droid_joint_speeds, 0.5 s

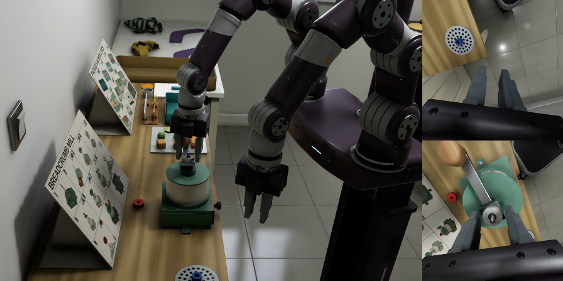R joints -14 26 26 95 0 33 -46, 443 -92 201, 0 0 -100, -87 50 0, 42. L joints 10 8 33 103 0 37 36, 396 249 251, -1 0 -100, -71 70 0, 23. Torso joints 835. Base. Camera 788 969 869, -31 -82 -48, -94 32 7

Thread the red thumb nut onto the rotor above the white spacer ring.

[0.01, -0.05, -0.04, 0.01, 0.00, 0.09, -0.10, 0.51, 0.00, 0.00, 0.00, 0.00, 0.00, 0.00, 0.00, 0.75, 0.000, 0.000, 0.000, 0.000]
